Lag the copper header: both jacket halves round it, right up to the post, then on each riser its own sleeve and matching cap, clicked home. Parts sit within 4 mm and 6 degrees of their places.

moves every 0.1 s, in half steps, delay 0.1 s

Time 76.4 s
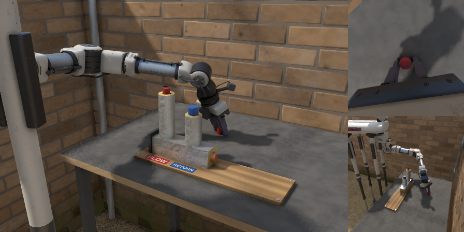C521 R540619530533592521552501415036e431552524

R500500500
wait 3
R502498499
hold
hold
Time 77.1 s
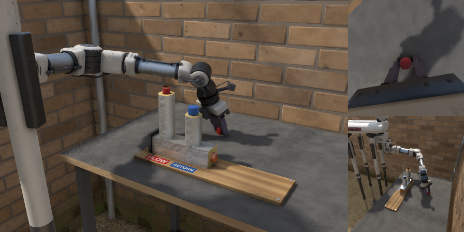C521 R540619529533592521552501415036e431552524

hold
R500500500500500500464
hold
hold
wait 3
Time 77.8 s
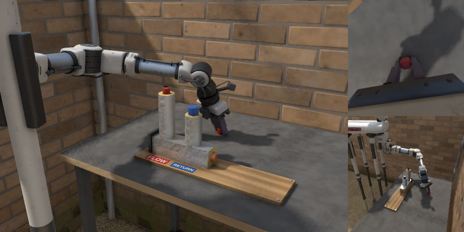C521 R540619529533592521552501415028e431552524

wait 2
R500490500
R497476499
R488456489
R475442473500502500500
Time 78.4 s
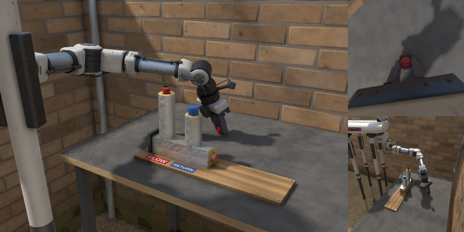C521 R540616529533592521552501415028e431551525

R464428459500504500500
R457420452500504500500
R452420445499504503500e466446510
R451422443499504503500
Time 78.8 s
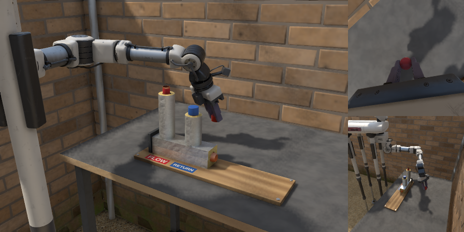C521 R533602522534592521550501414028e424544527

R450420442498506501500
R448422443
R448422443500504500500
R448422443500504500500e471452500
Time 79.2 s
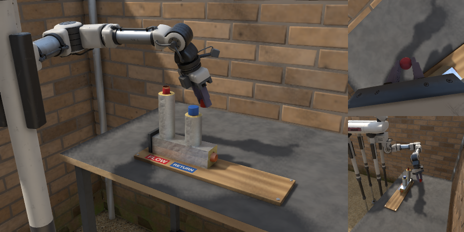C521 R523585510534592520547501412028e417534529

R450422442498506501500e476452496
R450426442e478454495
R453436447498504501500
R459444455500504500500
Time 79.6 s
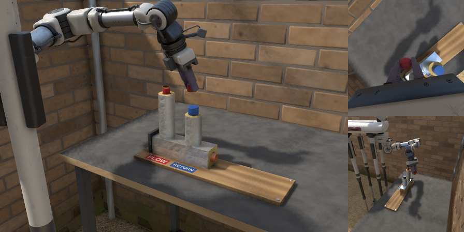C521 R512569498535592518545501410028e411525528

R471462466
R481478479
hold
R499496498
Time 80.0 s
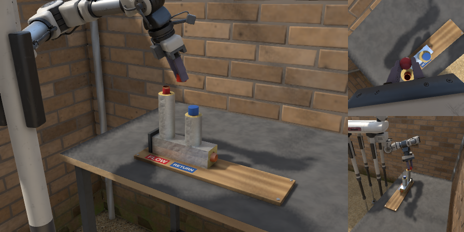C521 R505560490535592518543501410028e409520528

hold
hold
R491502497
R480502494
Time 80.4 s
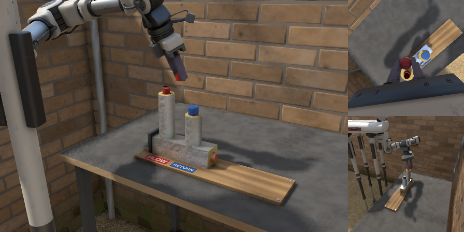C521 R505560490535592518543501410028e409520528

R463502491
R453504490e461496502
R460514490e466502503
R474524493499502503500
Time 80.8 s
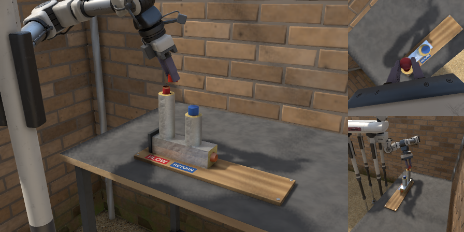C521 R498560488536592518543501410028e403520528

R489526498
R497522499
R500520500
R500524500
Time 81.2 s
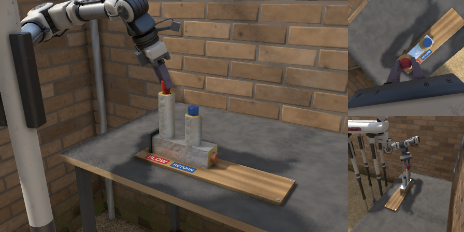C521 R495565488534592517542501409028e401522529

R500524500
R500520500
R500522500500500500500
R500526500
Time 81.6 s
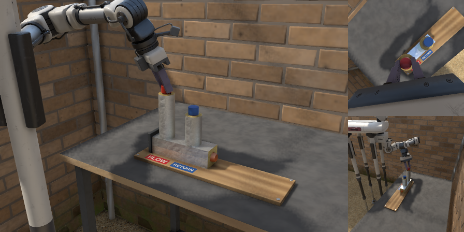C521 R495568488536592518542501409028e400524529

R500528500
hold
hold
R502518499
R502510499
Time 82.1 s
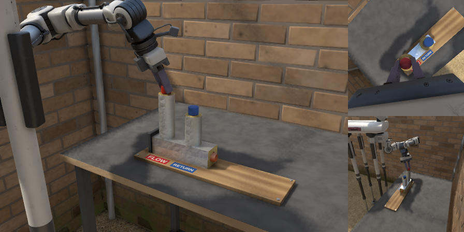C521 R495568488536591518542501409028e400524530

R502502499
R502496499
R502494499
hold
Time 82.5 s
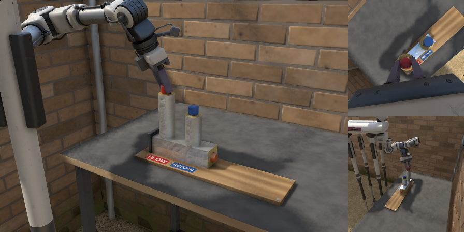C521 R495568488535592517542501409028e401524529

hold
R502494499500500500522
hold
hold
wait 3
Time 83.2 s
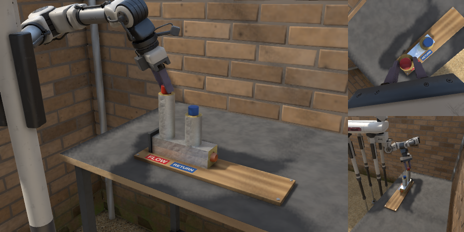C521 R495568488535592517542501409044e401524529

hold
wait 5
R498502501
hold
hold
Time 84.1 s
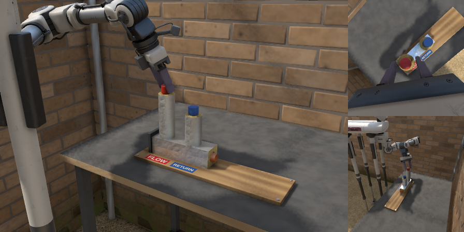C521 R495567488535592517542501409050e401524529

hold
R500492500500500500530e496488498
R500480500
R499462498
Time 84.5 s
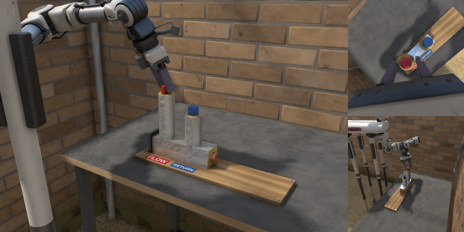C521 R495567488535592517542501409050e400523529

R495448496
R486434493
R476424489
R473430489e485464488
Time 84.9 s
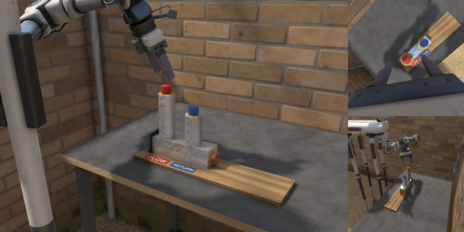C521 R493555487535592517542501409080e400519528

R476442489
R484460494
R491476497
R496490498
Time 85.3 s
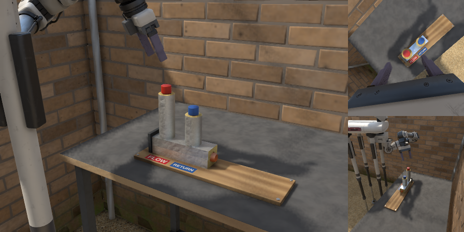C521 R489543485535592517542501409080e397513526

hold
hold
hold
hold
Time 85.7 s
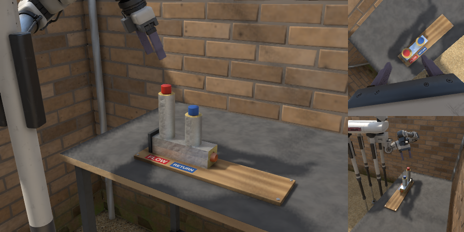C521 R488543484535592517542501409080e397513526

hold
hold
hold
hold
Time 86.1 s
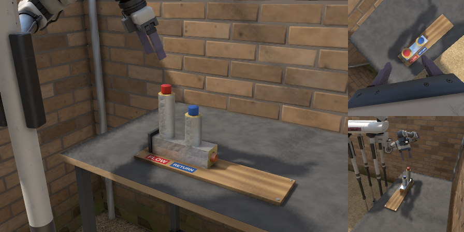C521 R488543484535592517542501409080e397513526

done
